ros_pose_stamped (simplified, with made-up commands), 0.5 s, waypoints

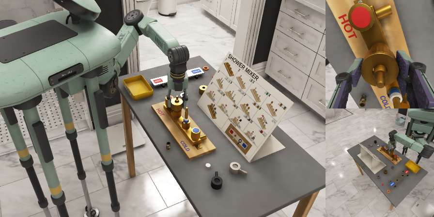R 450 -230 112, 0 0 -100, 75 -66 0, 51. Base. Camera -396 -980 1022, 55 54 -64, 70 -71 0
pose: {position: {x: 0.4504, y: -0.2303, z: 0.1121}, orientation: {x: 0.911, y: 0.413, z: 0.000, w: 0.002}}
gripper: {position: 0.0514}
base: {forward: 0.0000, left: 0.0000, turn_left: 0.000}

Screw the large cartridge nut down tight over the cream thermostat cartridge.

pose: {position: {x: 0.4504, y: -0.2303, z: 0.0989}, orientation: {x: 0.911, y: 0.413, z: 0.000, w: 0.002}}
gripper: {position: 0.0421}
